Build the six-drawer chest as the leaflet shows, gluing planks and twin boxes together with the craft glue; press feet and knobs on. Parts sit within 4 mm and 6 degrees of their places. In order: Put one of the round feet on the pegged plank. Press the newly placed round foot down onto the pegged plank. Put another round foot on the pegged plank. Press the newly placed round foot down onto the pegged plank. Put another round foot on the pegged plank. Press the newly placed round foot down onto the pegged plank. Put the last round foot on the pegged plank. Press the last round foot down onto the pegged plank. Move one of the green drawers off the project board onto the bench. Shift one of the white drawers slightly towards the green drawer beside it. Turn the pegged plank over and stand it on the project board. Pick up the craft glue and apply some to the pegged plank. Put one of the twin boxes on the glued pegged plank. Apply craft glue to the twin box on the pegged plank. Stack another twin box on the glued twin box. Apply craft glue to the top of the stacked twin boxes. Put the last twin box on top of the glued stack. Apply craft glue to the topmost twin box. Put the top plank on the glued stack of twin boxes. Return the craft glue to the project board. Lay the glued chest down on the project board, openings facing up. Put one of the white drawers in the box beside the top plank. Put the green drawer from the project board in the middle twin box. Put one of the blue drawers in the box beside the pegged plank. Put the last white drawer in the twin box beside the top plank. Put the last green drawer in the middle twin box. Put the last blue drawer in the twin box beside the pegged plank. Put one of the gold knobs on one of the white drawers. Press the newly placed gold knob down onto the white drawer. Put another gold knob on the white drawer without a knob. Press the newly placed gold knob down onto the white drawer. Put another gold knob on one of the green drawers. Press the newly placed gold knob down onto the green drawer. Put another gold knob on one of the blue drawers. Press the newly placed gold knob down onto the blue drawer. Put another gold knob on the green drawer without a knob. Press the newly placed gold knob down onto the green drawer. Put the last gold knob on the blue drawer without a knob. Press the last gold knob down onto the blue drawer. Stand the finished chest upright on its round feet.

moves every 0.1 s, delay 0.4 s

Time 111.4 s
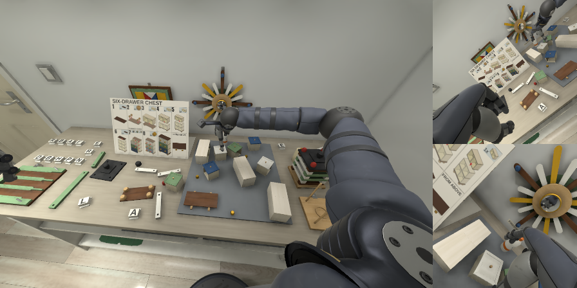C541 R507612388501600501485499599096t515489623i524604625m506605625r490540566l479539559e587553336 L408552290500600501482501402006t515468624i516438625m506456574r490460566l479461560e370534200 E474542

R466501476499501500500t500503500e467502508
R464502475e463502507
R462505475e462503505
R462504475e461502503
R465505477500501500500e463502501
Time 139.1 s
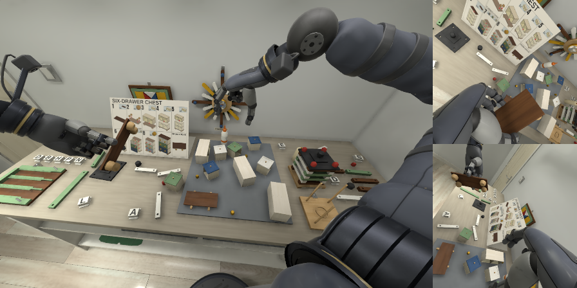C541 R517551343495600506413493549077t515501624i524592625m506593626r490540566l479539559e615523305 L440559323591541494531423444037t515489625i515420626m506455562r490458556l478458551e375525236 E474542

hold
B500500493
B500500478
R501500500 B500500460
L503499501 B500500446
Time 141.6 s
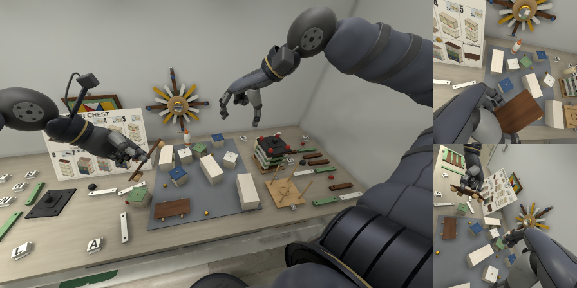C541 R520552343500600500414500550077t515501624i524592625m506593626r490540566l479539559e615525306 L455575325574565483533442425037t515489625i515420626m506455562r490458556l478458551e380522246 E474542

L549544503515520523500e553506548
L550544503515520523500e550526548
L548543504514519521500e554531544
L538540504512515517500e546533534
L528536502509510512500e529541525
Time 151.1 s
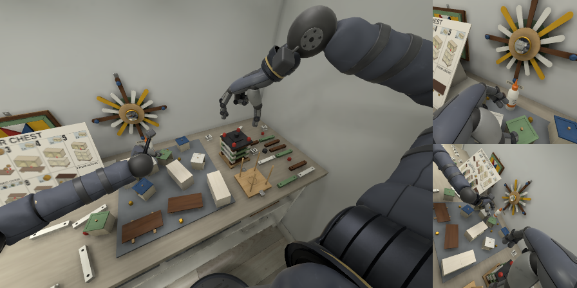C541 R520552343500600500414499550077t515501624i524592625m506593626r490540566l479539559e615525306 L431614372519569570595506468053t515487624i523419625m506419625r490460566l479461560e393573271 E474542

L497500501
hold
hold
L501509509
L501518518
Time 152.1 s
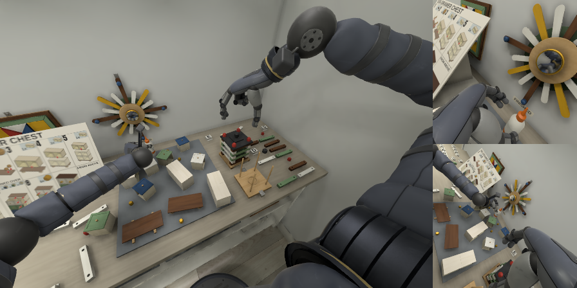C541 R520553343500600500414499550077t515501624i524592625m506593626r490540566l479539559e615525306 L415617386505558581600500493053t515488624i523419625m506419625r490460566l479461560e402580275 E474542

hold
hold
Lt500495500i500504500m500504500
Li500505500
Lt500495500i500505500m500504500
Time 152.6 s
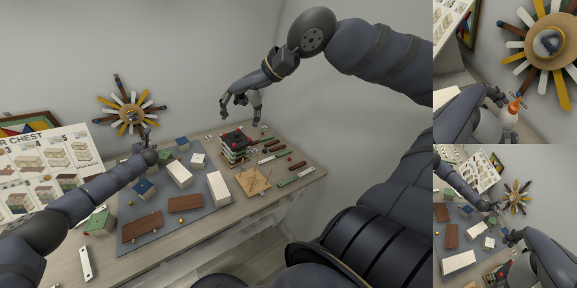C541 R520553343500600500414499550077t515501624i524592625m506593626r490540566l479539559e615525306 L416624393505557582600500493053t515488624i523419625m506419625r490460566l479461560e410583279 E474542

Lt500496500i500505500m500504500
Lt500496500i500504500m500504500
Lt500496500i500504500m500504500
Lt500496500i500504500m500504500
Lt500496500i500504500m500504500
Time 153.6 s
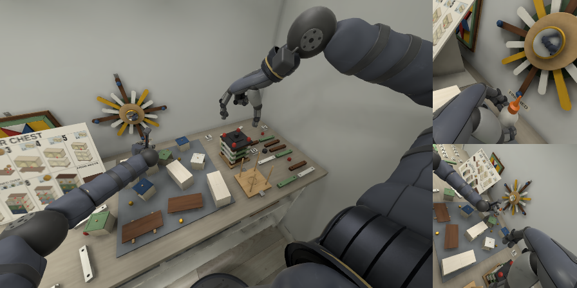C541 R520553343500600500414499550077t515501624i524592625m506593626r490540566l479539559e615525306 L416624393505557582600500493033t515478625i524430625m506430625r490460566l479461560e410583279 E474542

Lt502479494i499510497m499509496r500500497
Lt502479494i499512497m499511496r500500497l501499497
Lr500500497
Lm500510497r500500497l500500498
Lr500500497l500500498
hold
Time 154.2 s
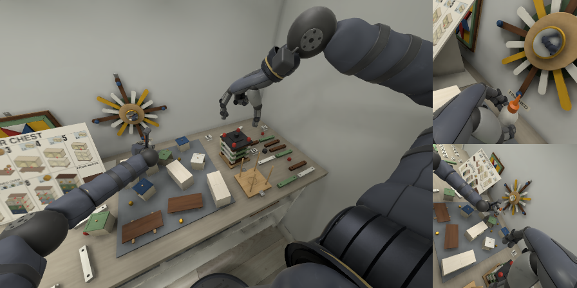C541 R520553343500600500414499550077t515501624i524592625m506593626r490540566l479539559e615525306 L416624393505557582600500493029t515475624i524430625m506430625r490460563l479461557e410583279 E474542

L500498500r500499497l500499498
L500487500e496492502
L500473500e492485502
L499464500r500499499l500499498e490482501
L499460499
L500465499
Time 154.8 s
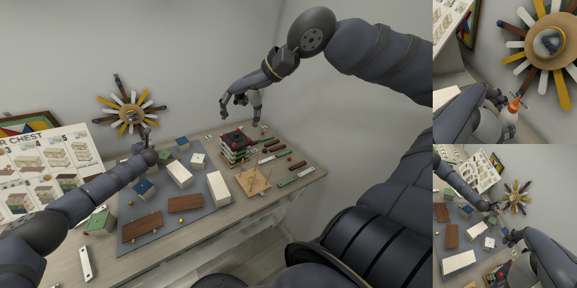C541 R520553343500600500414499550077t515501624i524592625m506593626r490540566l479539559e615525306 L416624393505557582600500493029t515475624i524431625m506431625r490460559l479460553e410583279 E474542

L500473500r499499499
L500485500
hold
hold
hold
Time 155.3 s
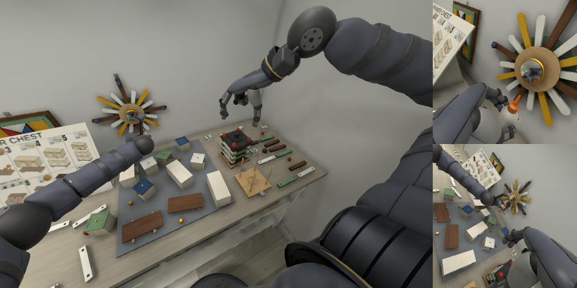C541 R520552343500600500414499550077t515501624i524592625m506593626r490540566l479539559e615525306 L416607393505557582600500493029t515475624i524431625m506431625r490458557l478458551e405575280 E474542

B496500500
B483500500
B468500500
B459500501
B460500501
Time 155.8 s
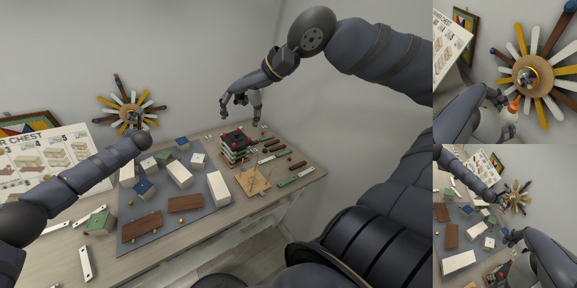C541 R520553343500600500414500550077t515501624i524592625m506593626r490540566l479539559e615525306 L416603393505557582600500493029t515475624i524431625m506431625r490458556l478458551e405573280 E474542

B470500500
B486500500
hold
hold
hold
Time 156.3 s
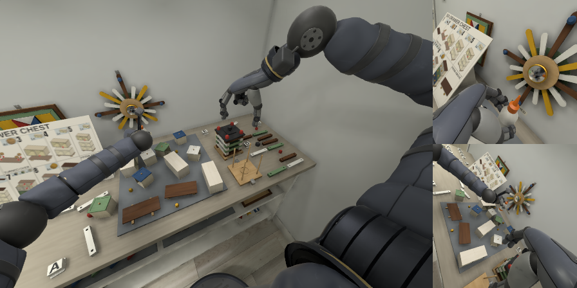C541 R520552343500600501414499550077t515501624i524592625m506593626r490540566l479539559e614525307 L416603393505557582600500493029t515475624i524431625m506431625r490458556l478458551e404574281 E474542

hold
hold
hold
hold
L505499496496503507500
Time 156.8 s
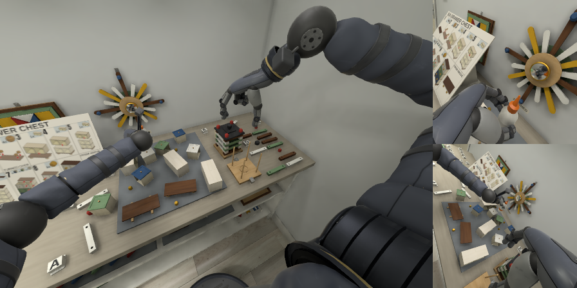C541 R521553343500600500414500550077t515501624i524592625m506593626r490540566l479539559e615525305 L416604393505557582600500493029t515475624i524431625m506431625r490458556l478458551e405573279 E474542

L512496489491507514500
L519493483487510521500
L522494480485512525500e497482503
L522496482485512525500
L520498484485511523500
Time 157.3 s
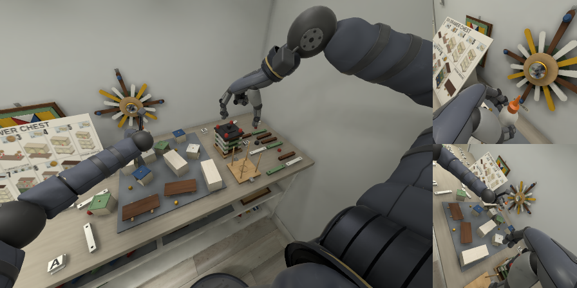C541 R521553343500600500414500550077t515501624i524592625m506593626r490540566l479539559e615525306 L418603391504561579599507490029t515475624i524431625m506431625r490458556l478458551e405573279 E474542

L520499484486510522500
L520499483487510522500e504485505
L520500483486510522500e507484507
L520501484486510522500e508486507
L520503484486510521500e509488507
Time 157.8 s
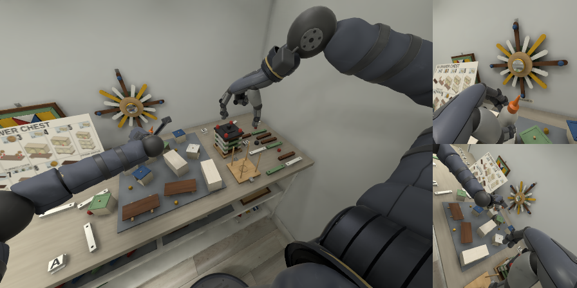C541 R520553343500600500414500550077t515501624i524592625m506593626r490540566l479539559e615525306 L428602381488578561583542464029t515475624i524431625m506431625r490458556l478458551e403565281 E474542

L519504484486510521500e508487506
L519504484486511522500e510485507
L521506483486511522500e513486508
L520506483487510522500
L520508483487510521500
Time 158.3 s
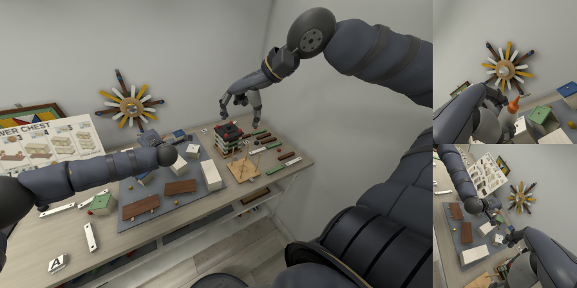C541 R520553343500600500414500550077t515501624i524592625m506593626r490540566l479539559e615525306 L438603372464582545553558438029t515475624i524431625m506431625r490458556l478458551e407558284 E474542

L519509483486510522500
L520510482486510522500e520492509
L519511483487510521500e519495508
L519511483487510521500e514507506
L520514481485511523500e511520504
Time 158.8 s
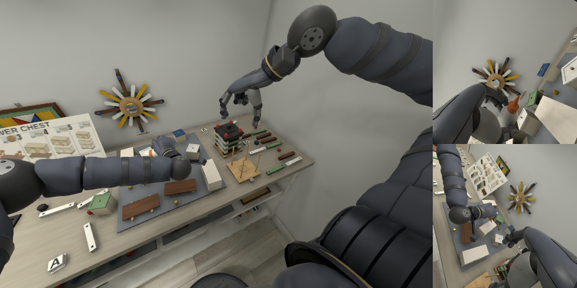C541 R520552343500600500414499550077t515501624i524592625m506593626r490540566l479539559e615525306 L447606362440571536514554417029t516475624i524431625m506431625r490458556l478458551e414552288 E474542

L521516480484512524500e510525503
L519517482486510522500e509525502
L515516485489508518500e507526500
L511518490493506512500e504527498
L505520494496504507500e503525497
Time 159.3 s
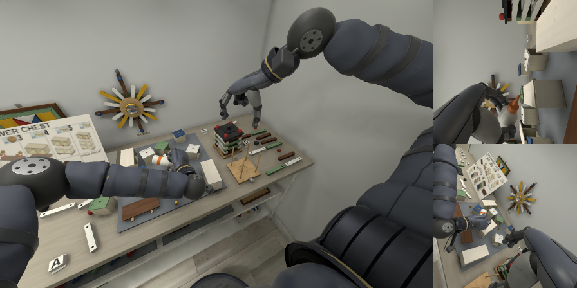C541 R520553343500600500414499550077t515501624i524592625m506593626r490540566l479539559e615525306 L456612353422553533482532407029t516475624i524431625m506431625r490458556l478458551e422554292 E474542

L501514497e502515498
Le500505499
L500500500
hold
L500501500
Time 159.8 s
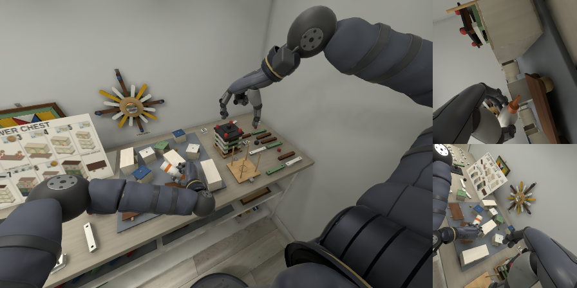C541 R520552343500600500414499550077t515501624i524592625m506593626r490540566l479539559e615525306 L463621346414534537463507407029t516475624i524431625m506431625r490458556l478458551e425567291 E474542

L500507499e499511497
L500512498e497520494
L499512499e498520494
L499509500e500514496
L500505499e500507498
hold
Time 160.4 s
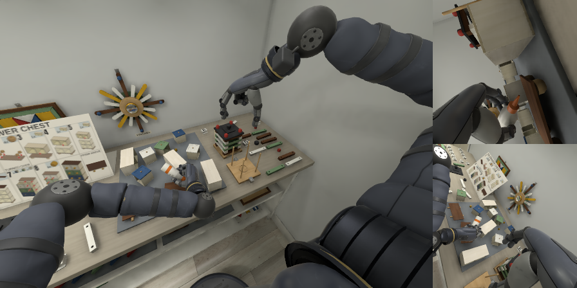C541 R520552343500600500414499550077t515501624i524592625m506593626r490540566l479539559e615525306 L463623346414534537463507408029t516475624i524431625m506431625r490458556l478458551e425571291 E474542

hold
L500498500
L498492500e495501498
L493487499e490498497
L482490496
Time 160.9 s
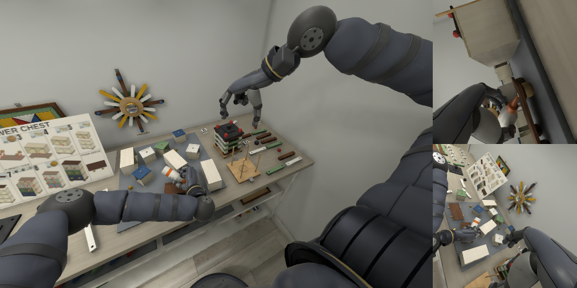C541 R520552343500600500414499550077t515501624i524592625m506593626r490540566l479539559e615525306 L463627346414534537463507408029t516475624i524431625m506431625r490458556l478458551e424577289 E474542

L472495494
L466498494
L466500494
L472504495
L481508496
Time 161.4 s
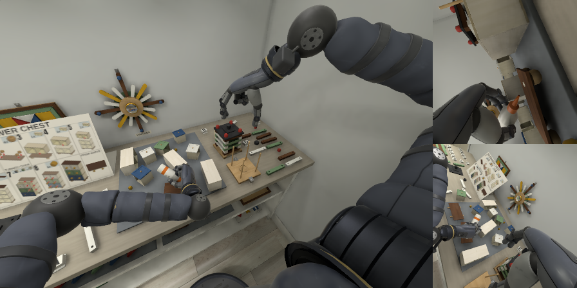C541 R520552343500600500414499550077t515501624i524592625m506593626r490540566l479539559e615525306 L459623345414535537463507408029t516475624i524431625m506431625r490458556l478458551e420575287 E474542

L491509498t501480495i498511497m500510496r500499500e493510492
L497508499e498513494
Le500508497
L500501500
hold
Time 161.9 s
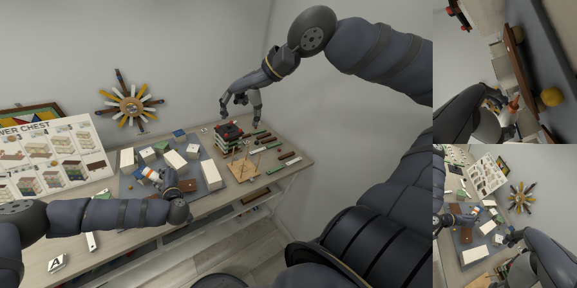C541 R520552343500600500414499550077t515501624i524592625m506593626r490540566l479539559e615525306 L443625343414535538462507408029t516475624i524431625m506431625r490458556l478458551e407574281 E474542

hold
hold
R495512502500495500500t500501500m500499500e498507507 L500487499
R489526504500489500500e496515514 L498473497499500498500
R484541508500483500500 L493462491497501493500
R480551510500478500500 L486456484495503488500
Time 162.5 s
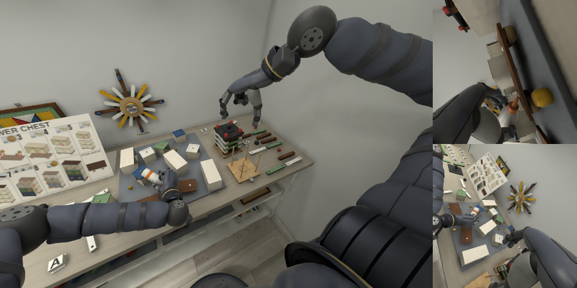C541 R520552343500600500414499550077t515501624i524592625m506593626r490540566l479539559e615525306 L443627343414535537463507408029t515476624i524432625m507431625r490457556l478458551e406577279 E474542

R477556509500476500500 L479450476493504483500e453467465
R477557509500476500500 L475446470491505478500e449461452
R477557509500476500500 L474444468490506476500e452462441
R478557510500476501500 L474445469490506476500
R479556510501477501500 L474445469490506476500
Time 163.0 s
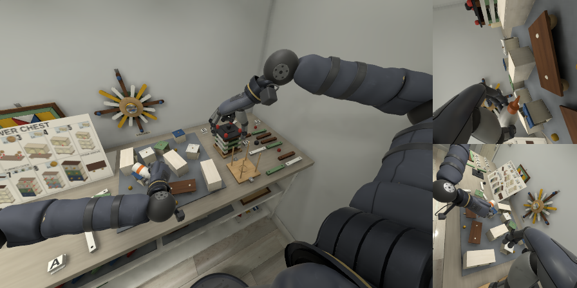C541 R513572347500600500403500524075t515501624i524592625m506592626r490540566l479539559e611530313 L439610337420547538461507408029t516476624i524432625m507432625r490457556l478458551e396569275 E474542

R481551509501479501500e466517526 L474446469490505476500
R485538506500483500500 L474447470490505477500
R490525504501489500500 L476450473491505478500
R496512502501495501500 L482461479493504483500
L488475487496503488500
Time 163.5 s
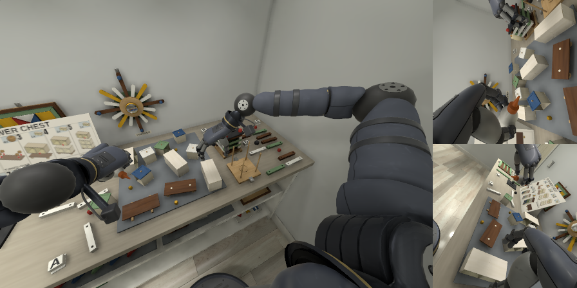C541 R501602352500600500402500480075t515502624i524592625m506592626r490540566l479539559e597536328 L427582321453582532454508412029t515476624i524432625m507432625r490457556l478458551e372550243 E474542

R501500501500500500500 L495488494
L498496499499500498500
hold
hold
R500510499
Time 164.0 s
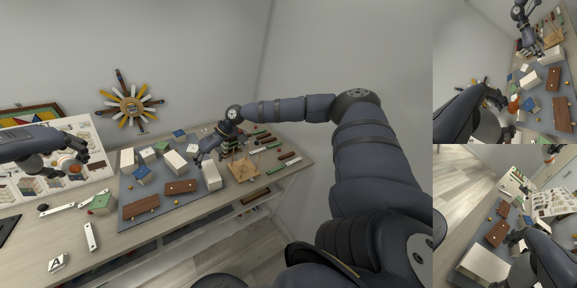C541 R498612354500600500406500467075t515501624i524592625m506592626r490540566l479539559e588541334 L418563309482595524450513414029t515476624i524432625m507432624r490457556l478458551e367545219 E474542

R500521499
R500524500
R500522501
R500519500e497506502
R500515499e496503502
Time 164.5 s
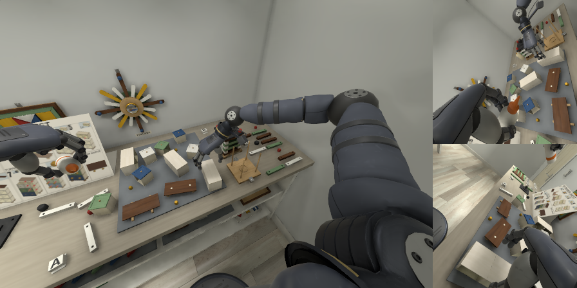C541 R497615354500600500406500467075t515501624i524592625m506592626r490540566l479539559e588542335 L418562309483596523451512414029t515476624i524432625m507432624r490457556l478458551e367545218 E474542

R500508500
hold
hold
Rt500505500i500495500m500496500
R501500499m500495500
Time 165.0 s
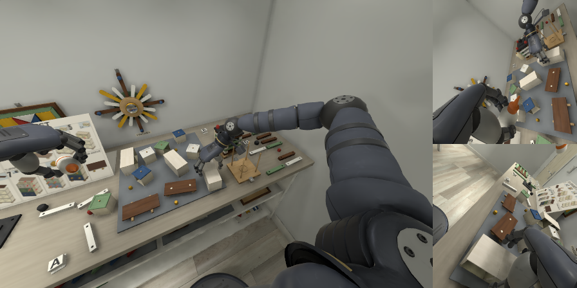C541 R497625354500600500406500467075t515501624i524592625m506592626r490540566l479539559e586546336 L418562309483596523451512414029t515476624i524432625m507432624r490457556l478458551e367545218 E474542

Rt500505500i500495500m500495500
Rt499505500i500495500m500495500
Rt499505500i500495500m500495500
Rt500505500i500495500m500495500
Rt500505500i500495500m500495500
Rt500504500i500495500m500495500
